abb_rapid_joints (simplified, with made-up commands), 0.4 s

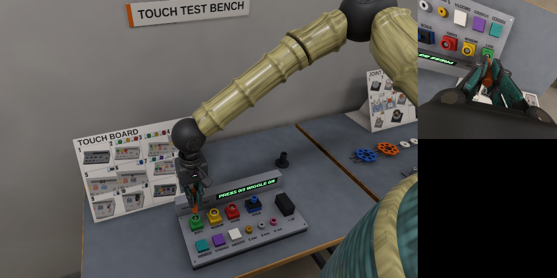R joints 113 5 60 108 -74 -58 91, 571 178 177, 0 -1 -100, -4 100 -1, 11. Torso joints 743. Base. Camera 52 279 799, 76 -22 -61, -29 -96 -1
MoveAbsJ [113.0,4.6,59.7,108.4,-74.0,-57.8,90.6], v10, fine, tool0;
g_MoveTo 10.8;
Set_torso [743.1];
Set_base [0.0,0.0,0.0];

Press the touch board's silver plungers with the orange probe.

MoveAbsJ [112.3,4.4,59.2,108.3,-75.0,-57.3,91.0], v30, fine, tool0;
g_MoveTo 0.0;
Set_torso [741.9];
